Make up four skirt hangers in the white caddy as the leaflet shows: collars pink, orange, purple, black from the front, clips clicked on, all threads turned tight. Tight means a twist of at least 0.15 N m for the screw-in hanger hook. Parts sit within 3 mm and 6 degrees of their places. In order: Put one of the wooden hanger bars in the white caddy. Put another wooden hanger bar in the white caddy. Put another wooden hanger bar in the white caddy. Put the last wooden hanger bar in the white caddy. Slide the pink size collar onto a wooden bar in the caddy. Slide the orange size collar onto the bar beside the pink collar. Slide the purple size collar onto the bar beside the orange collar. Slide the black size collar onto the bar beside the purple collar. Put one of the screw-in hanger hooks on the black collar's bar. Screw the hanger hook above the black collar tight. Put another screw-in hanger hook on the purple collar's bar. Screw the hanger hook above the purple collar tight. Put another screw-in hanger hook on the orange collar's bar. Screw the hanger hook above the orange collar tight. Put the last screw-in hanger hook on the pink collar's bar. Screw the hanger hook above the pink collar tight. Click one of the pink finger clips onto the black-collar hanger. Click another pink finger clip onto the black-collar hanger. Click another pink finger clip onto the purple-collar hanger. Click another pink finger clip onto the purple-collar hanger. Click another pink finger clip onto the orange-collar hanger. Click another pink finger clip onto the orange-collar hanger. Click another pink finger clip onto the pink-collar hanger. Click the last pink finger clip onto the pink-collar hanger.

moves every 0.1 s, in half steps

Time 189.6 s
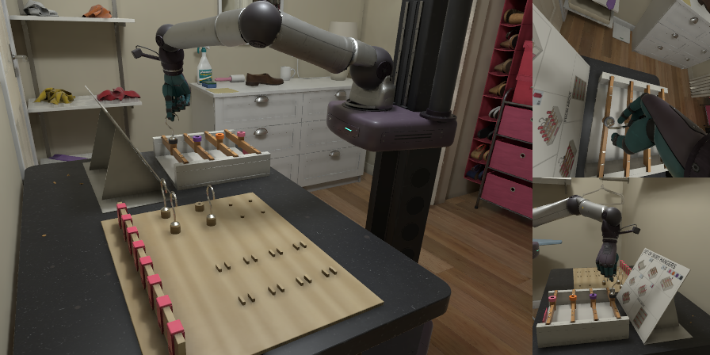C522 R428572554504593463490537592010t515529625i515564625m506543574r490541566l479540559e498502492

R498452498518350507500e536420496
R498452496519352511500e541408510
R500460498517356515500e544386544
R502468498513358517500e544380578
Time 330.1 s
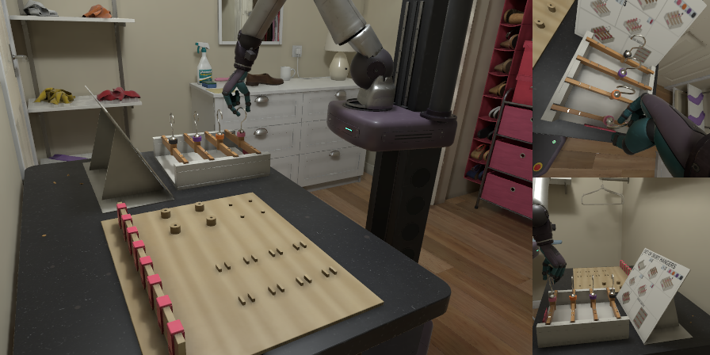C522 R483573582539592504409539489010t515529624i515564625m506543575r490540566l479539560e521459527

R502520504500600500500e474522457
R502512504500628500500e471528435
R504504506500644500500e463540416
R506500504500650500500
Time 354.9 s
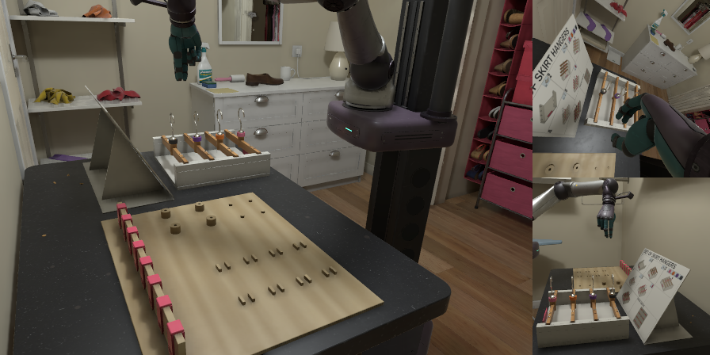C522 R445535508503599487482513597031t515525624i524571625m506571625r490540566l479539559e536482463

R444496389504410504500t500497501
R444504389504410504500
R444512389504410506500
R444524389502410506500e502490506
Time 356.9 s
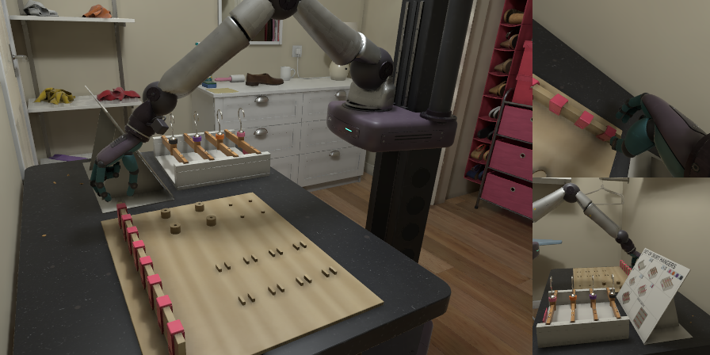C522 R418595455500600500412500453034t515522625i524572625m506571626r490540566l479539559e508487487

hold
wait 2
R500498504
hold
hold
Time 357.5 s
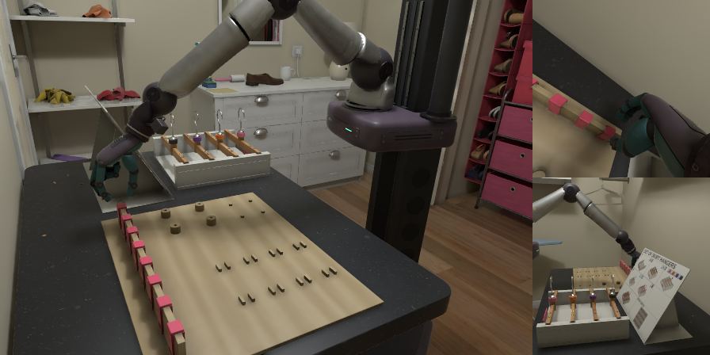C522 R418595455500600500412500453034t515522625i524572625m506571626r490540566l479539559e508487487

hold
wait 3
R504516502
R508536502500498500500
R508548502
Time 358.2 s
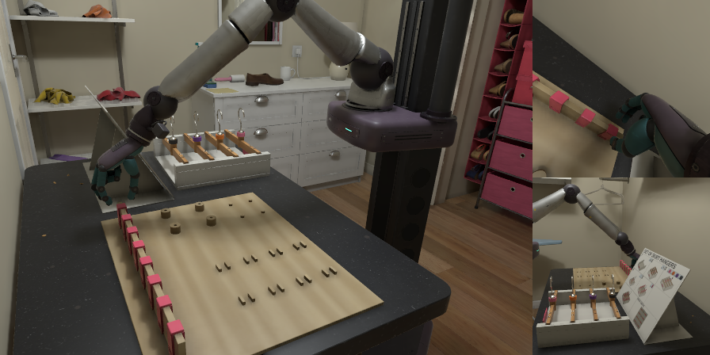C522 R419598455500600500412500453034t515522625i524572625m506571626r490540566l479539559e507488488

R506548502
R502530502
hold
R502502502
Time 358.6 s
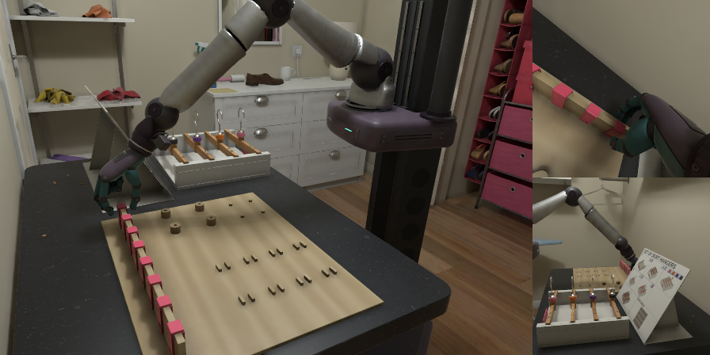C522 R419604455500600500412500452034t515522625i524572625m506571626r490540566l479539559e504492489

hold
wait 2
Rt500506500i500495500m500495500
hold
Rt500506500i500495500m500494500
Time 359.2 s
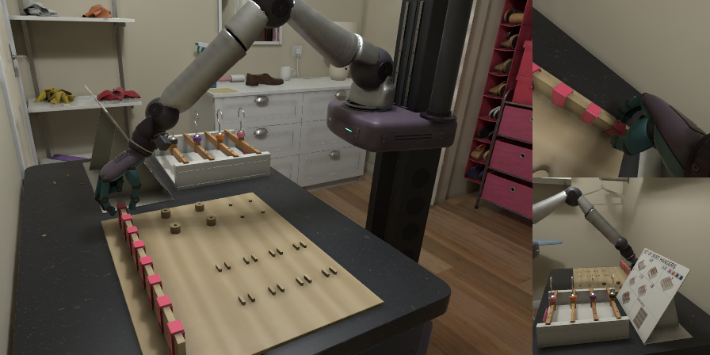C522 R419604455500600500412500452027t515526625i524568625m506568626r490540566l479539559e504492489

Rt500505500i500495500m500494500
Rt500505500i500495500m500494500
Rt500504500i500495500m500494500
Rt500500499i500495500m500499500
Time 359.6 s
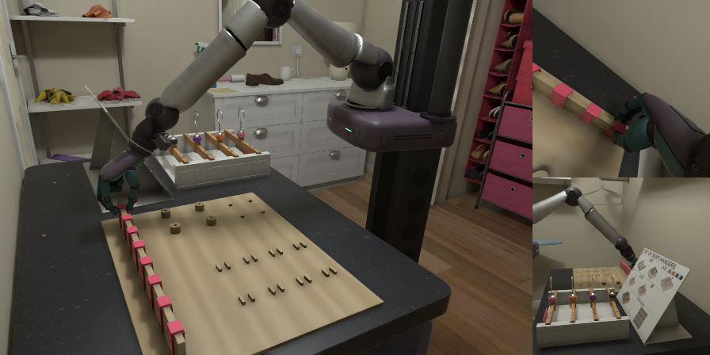C522 R419604455500600500412500452017t515530625i524563626m506562626r490540566l479539559e504492489

Rt500505498i499498499m500497498
Rt501512497i499496499m500494497r500500498l500500498
Rt502518495i499494497m500491496r500500497
Rt502518494i499492497l501500497
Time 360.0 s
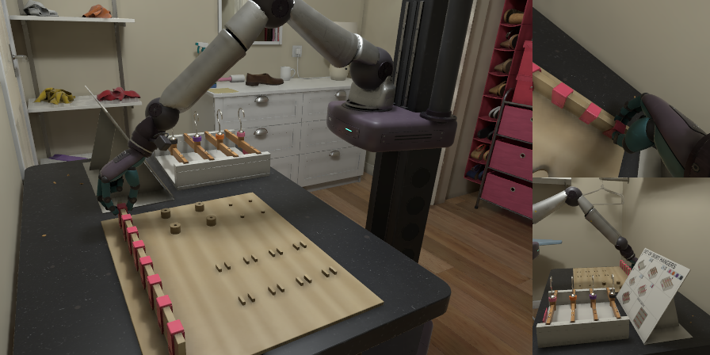C522 R419604455500600500412500452015t515532624i524562625m506562626r490540564l479539558e504492489

Rm499490496r500500497
Rr500500497l501500498
Rt502516495l500500498
Rr500500497l500500498
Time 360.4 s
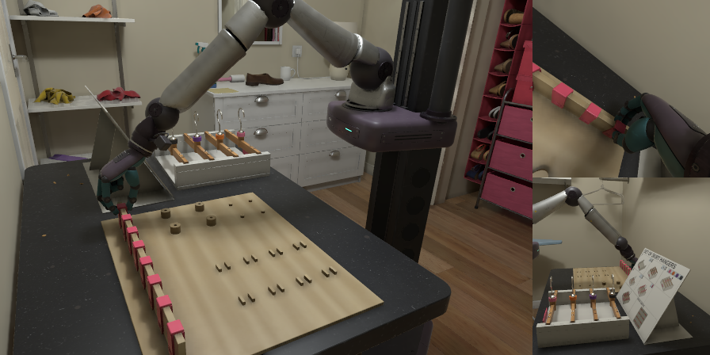C522 R419604455500600500412500452014t515532624i524562625m506562625r490540561l479539555e504492489

hold
R502496502t501517495r500501497l500501498
R502484502
R502466502
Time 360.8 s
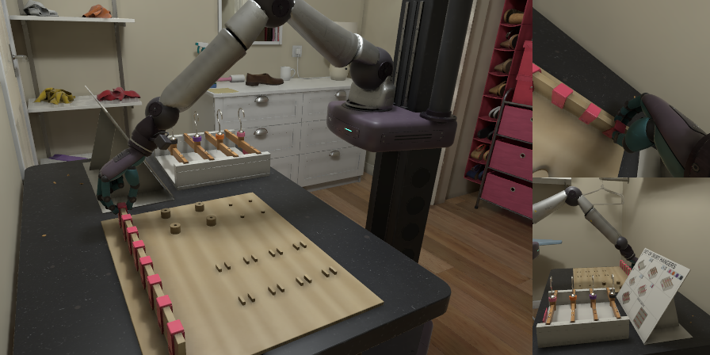C522 R419603455500600500412500452014t515532624i524562625m506562626r490541558l479540553e504491489

R502440502r500501498l500501498
R502414502e535456484
R504384506e547440483
R507358514m500491496r499501499e557428489
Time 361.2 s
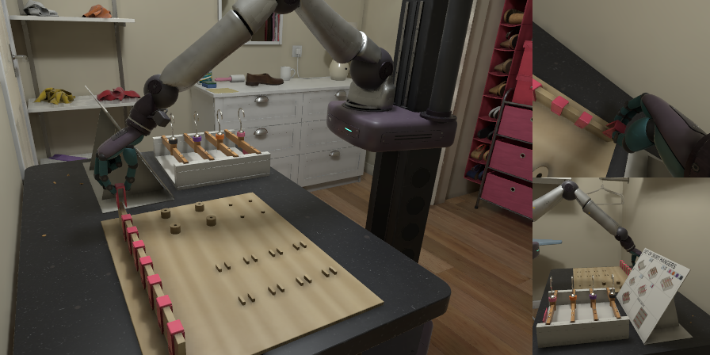C522 R419588455500600500412500452015t515532624i524562625m506561626r490542556l478541551e509484488

R513344527e564418505
R523344547500500500500e567414518
R530356573e564414539
R535370596e561416553
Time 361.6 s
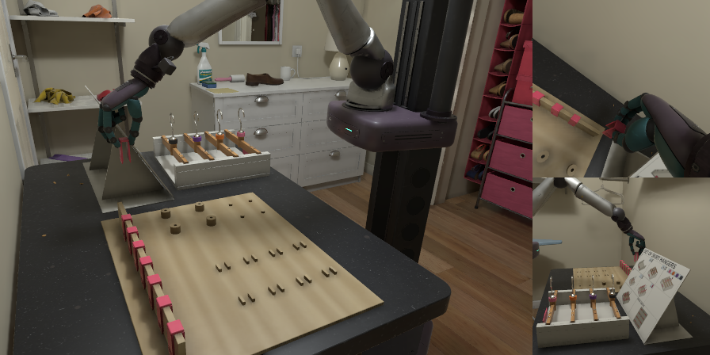C522 R423562464499600500412499452014t515532624i524562625m506562625r490542556l478541551e521469490

R538392620e554426567
R537414636e548436574
R534436650e538448576
R528452657
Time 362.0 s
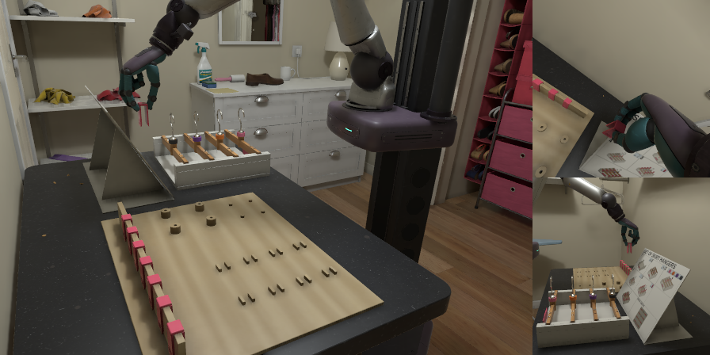C522 R428548486499600500412499453014t515532624i524562625m506561625r490542556l478541551e529457502

R523466663
R517478665500500500500
R509488668
R505496668
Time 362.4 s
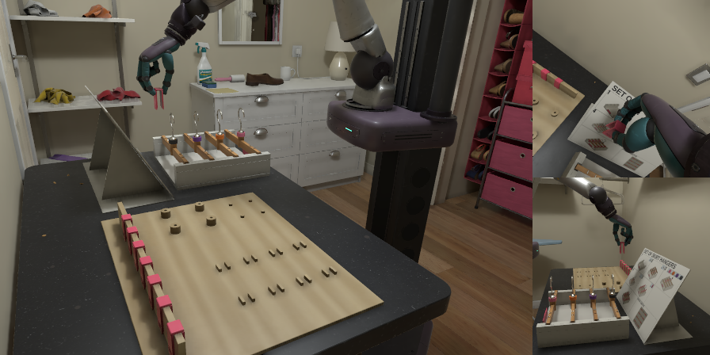C522 R431545514499600500412499453014t515532624i524562625m506561625r490542556l478541551e531453515

R497504666e471512558
R491512667
R483522665
R477530663
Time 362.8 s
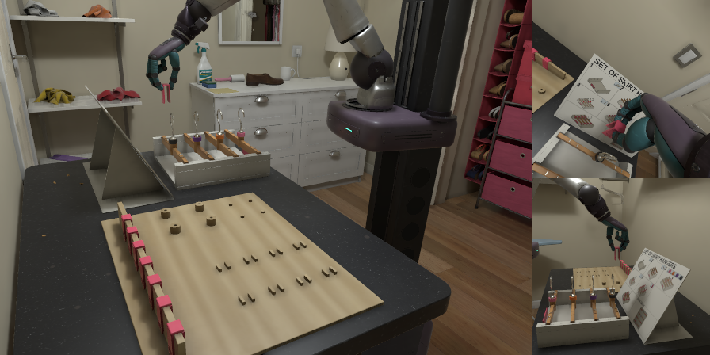C522 R428547542500600500412500452014t515532624i524562625m506561625r490542556l478541551e525456526

R470546658
R466560648502502502500
R463584632e428580574
R462604612e428592572
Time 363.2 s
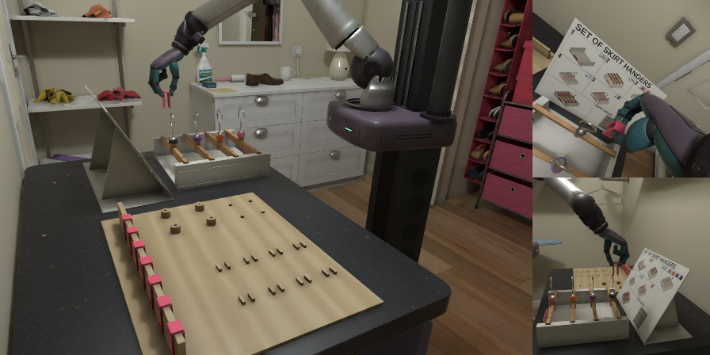C522 R422558566499600500412500453014t515532624i524562625m506561625r490542556l478541551e514466539

R468622584e435594564
R477628555e447588555
R488614531e460572538
R495592514
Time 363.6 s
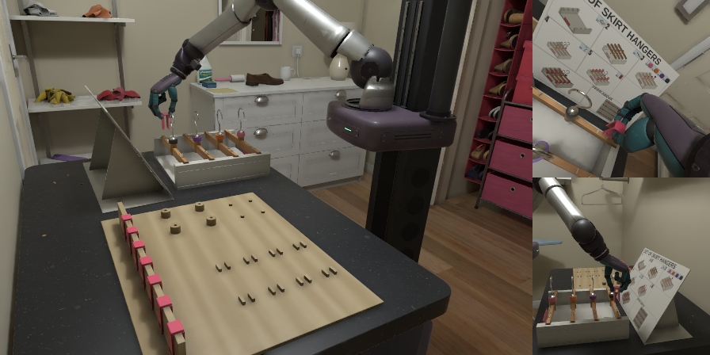C522 R418579576500600500412500453014t515532624i524562625m506561625r490542556l478541551e504481548

R498556504
R502526500
hold
hold
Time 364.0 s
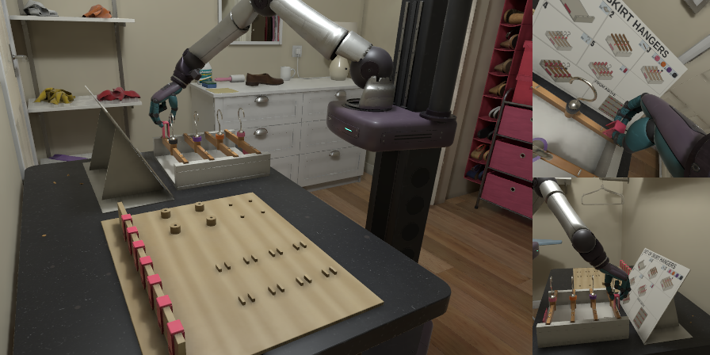C522 R417584576499600501412499453014t515532624i524562625m506561625r490542556l478541551e502485550

R502498498
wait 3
R502498496
hold
hold
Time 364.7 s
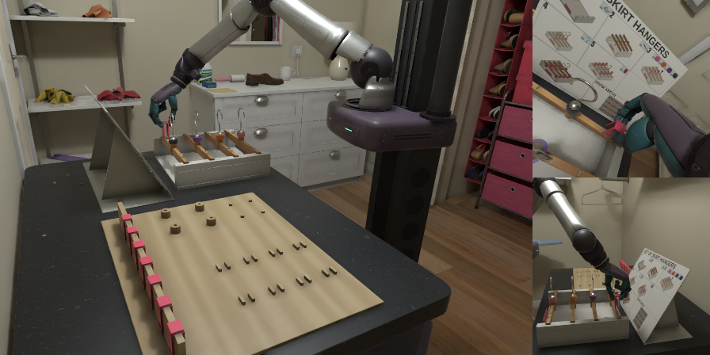C522 R417584576499600501412499453014t515532624i524562625m506561625r490542556l478541551e502485550

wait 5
R504500500500500498500
R504504500
R502512500502500498500
R502516500
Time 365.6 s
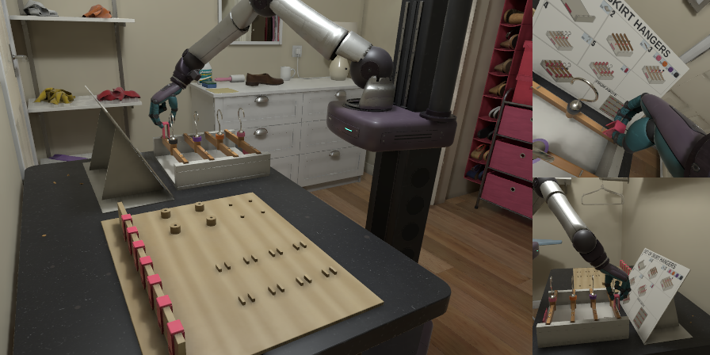C522 R418585576500600501412500453014t515532624i524562625m506561625r490542556l478541551e502486550

R502522500
R502526500500500500500
R502536500
R502544500
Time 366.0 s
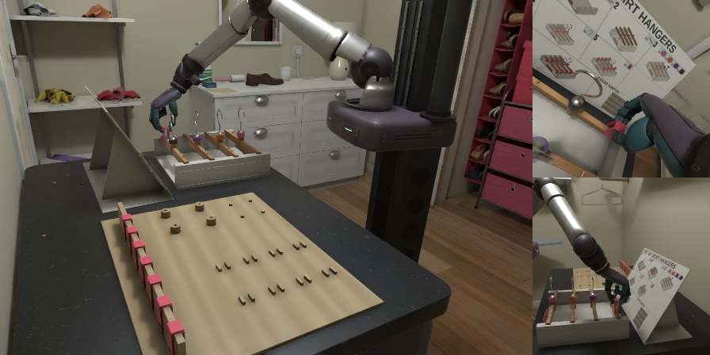C522 R417589576500600501412501453014t515532624i524562625m506561625r490542556l478541551e501488551

R502546500
R502538500
R502528500
R502516500
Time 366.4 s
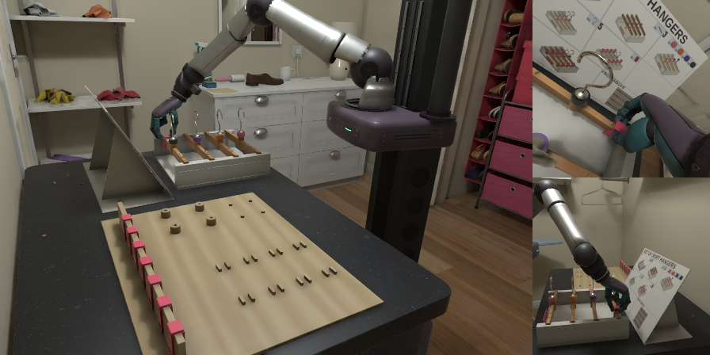C522 R417597576501600501412501453014t515532624i524562625m506561625r490542556l478541551e499492552

R502508498
R504504496
R504506496
R502510498
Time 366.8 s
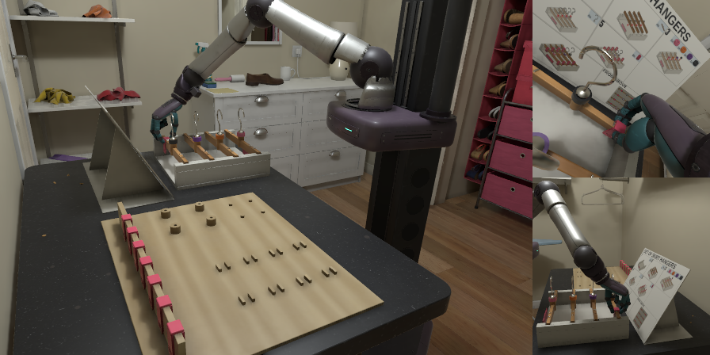C522 R418598576500600501412501453014t515532624i524562625m506561625r490542556l478541551e499493553

R502516500
R502520500
R502520500
hold
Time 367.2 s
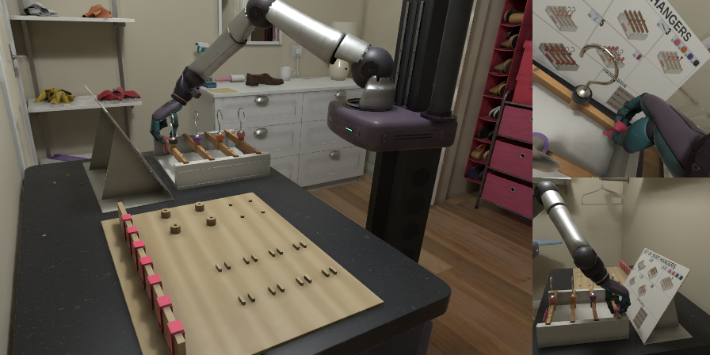C522 R417599576500600501412500453014t515532624i524561625m506561625r490542556l478541551e499494553

R504510500
R504500500
R504494500
R504490500
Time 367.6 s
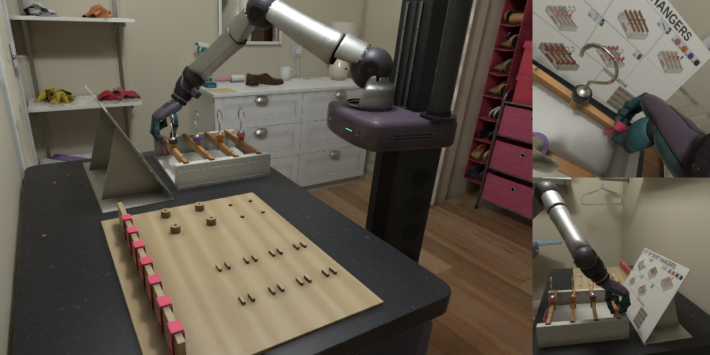C522 R417599576500600501412501453014t515532624i524561625m506561625r490542556l478541551e499494553

R504488500
hold
hold
hold
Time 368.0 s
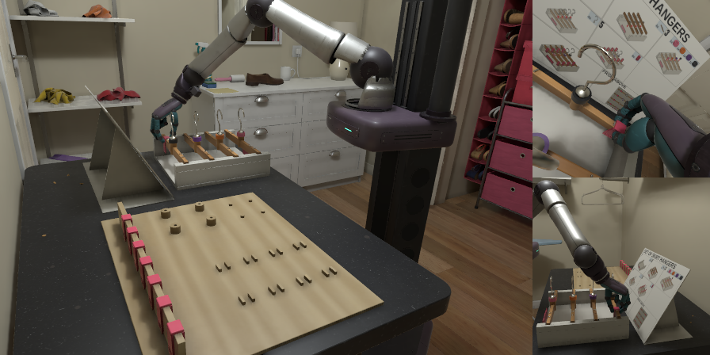C522 R418597576500600501412501453015t515532624i524562625m506561625r490542556l478541551e499493553

hold
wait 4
R504502500t500509497i499496499m500496499
Rt500499500i500499500m500499500
R504476500t500498500i500502500m500502500e499490488
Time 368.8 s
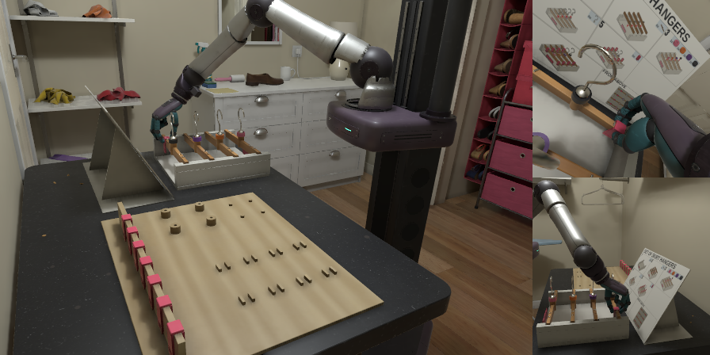C522 R418598576500600501412501453017t515530625i524562625m506562626r490542556l478541551e499493553

R504442500t500496500i500504500m500504500
R510396493t500491500i500509500m500509500r500499502l500499501
R521364483r500498506l501497503
R538354462t500495500i500505500r500499505l501498505
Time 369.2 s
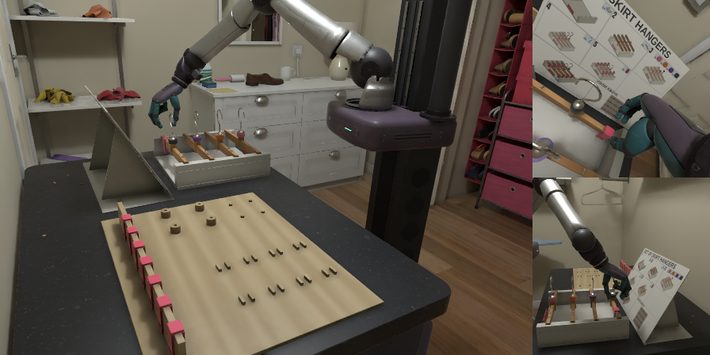C522 R419581575500600501412501453034t515522625i524571625m506571626r490540560l479539553e503484549

R555358443i500501500
R570382416r500500502l500500502e576392430
R578408394r500500502l500501503e582400426
R581440371r500500502e582412426
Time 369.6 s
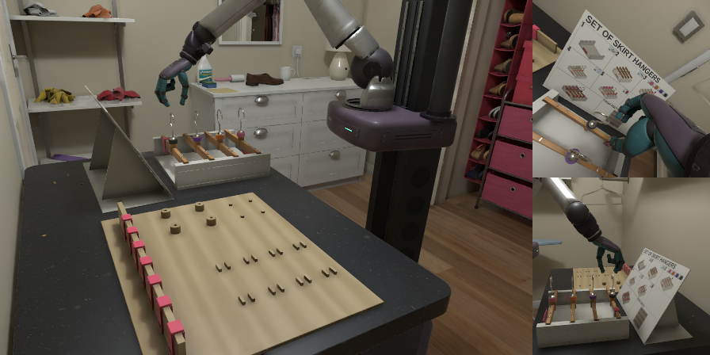C522 R431562561500600501412500453035t515522624i524571625m506571626r490541563l478539557e515465539

R579466360r500500502l500500503e580426432
R572490352r500500502e571444438
R564508346498498498500r500500502e559460445
R552522343e543474450
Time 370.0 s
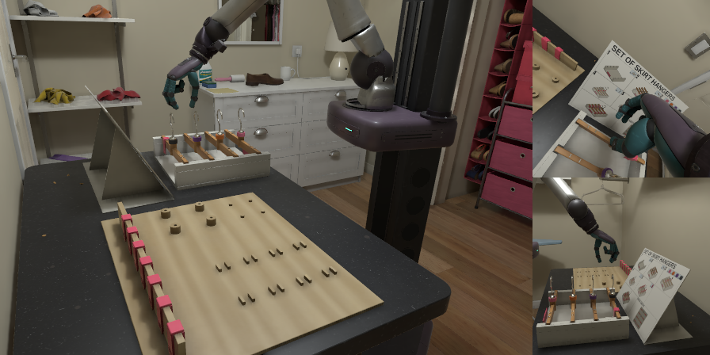C522 R442560536500600501412500453035t515522624i524571625m506571626r490541565l478539559e528454528

R542532342e530484454
R529540340l501500500e514494455
R522546341e498504456
R512548341e483512453
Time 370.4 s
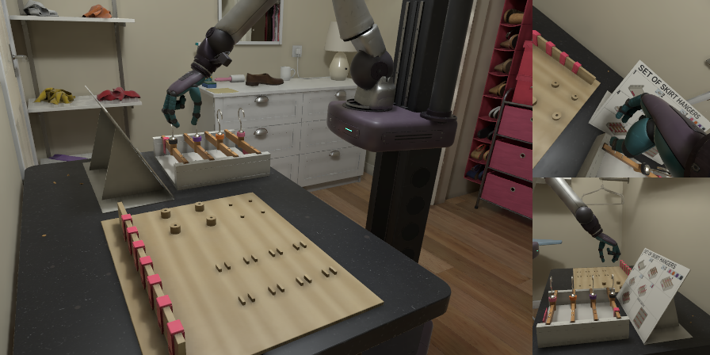C522 R447567509501600500412501453035t515522624i524571625m506571626r490541566l479539559e532452520

R502550344e471522449
R492552344e463532440
R482554347498500502500e458542428
R472554347e457552412
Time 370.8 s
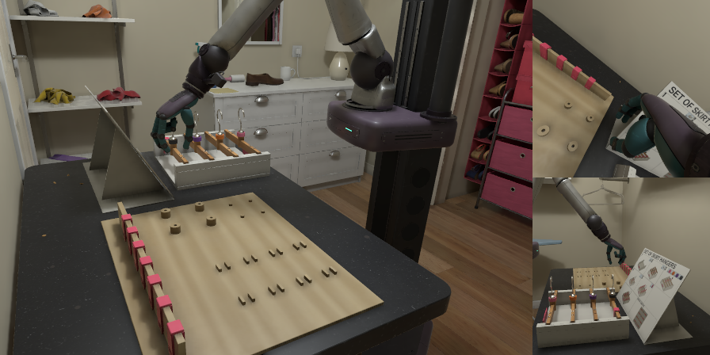C522 R445576482501600500412501453035t515522624i524571625m506571626r490541566l479539559e526457510

R462554350
R452552352
R442552355
R437550367
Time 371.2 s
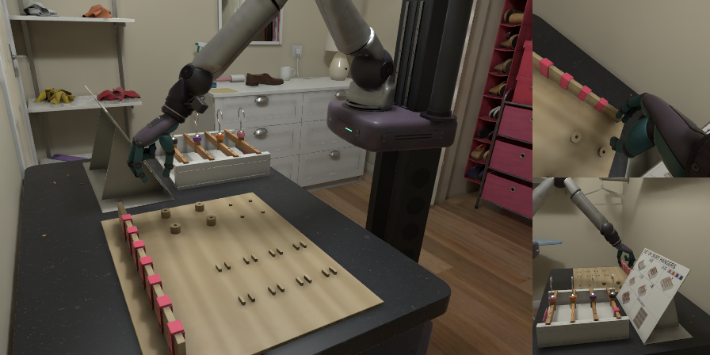C522 R437586457501600500412501453035t515522624i524571625m506571626r490541566l479539559e521469490

R436550383
R445546415
R457542444
R475528473
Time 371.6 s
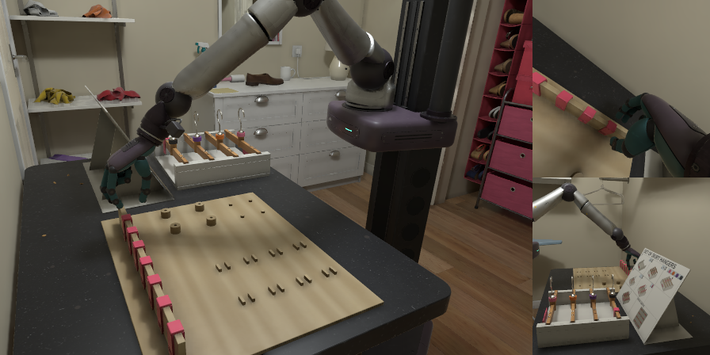C522 R428594442500600500412500452035t515522624i524571625m506571626r490541566l479539559e518485474

hold
R498502498
hold
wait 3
R500498504
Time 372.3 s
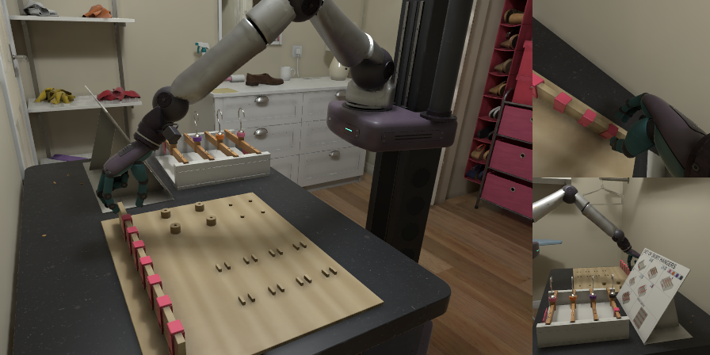C522 R427595441500600500412500453035t515522624i524571625m506571626r490541566l479539559e517488473

R498498506
hold
hold
hold
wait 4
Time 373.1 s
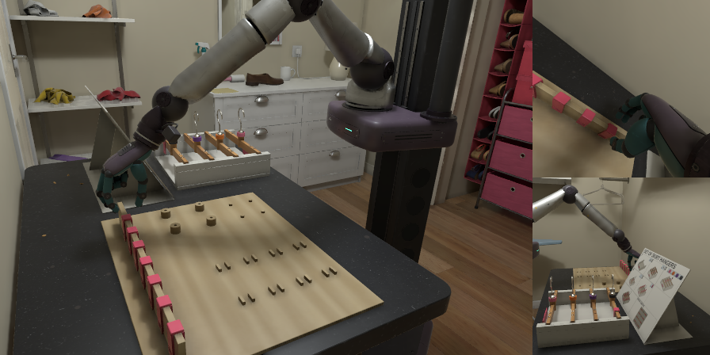C522 R427595442500600500412500453035t515522624i524571625m506571626r490541566l479539559e517488474

R500518502
R498536500
R498550500
R498546502e480532499
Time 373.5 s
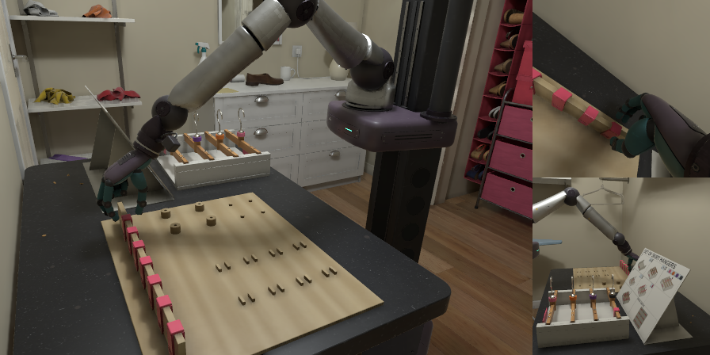C522 R427601441500600500412500453035t515522624i524571625m506571626r490541566l479539559e515491474

R500530502
hold
hold
hold
Rt500506500i500496500m500494500
